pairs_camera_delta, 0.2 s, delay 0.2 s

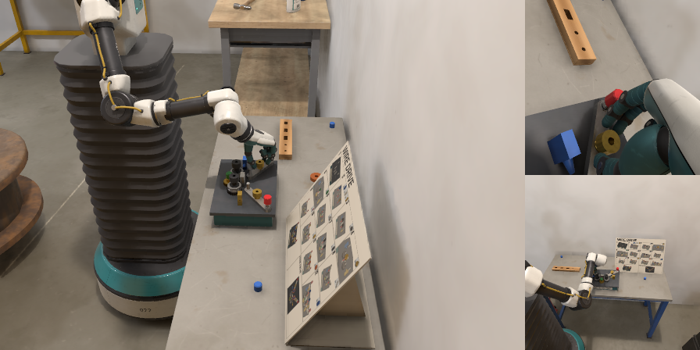R -8 -39 1483, 6 82 57, 79 -39 47, 29, tips 15 25 124, 24 69 125, 6 69 125, -10 40 66, -22 39 60. Base. Camera 1696, 0 -82 -57

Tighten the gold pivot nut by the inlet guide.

position x=-1 y=+0 z=+0 rotation rx=+0.4 ry=+2.0 rz=+2.0 grip=-9 thumb thumb_x=+0 thumb_y=+4 thumb_z=+0 index index_x=+0 index_y=-5 index_z=+0 middle middle_x=+0 middle_y=-6 middle_z=+0 ring ring_x=+0 ring_y=+0 ring_z=+0 little little_x=+0 little_y=+0 little_z=+0 | base forward=+0 left=+0 turn_left=+0.0
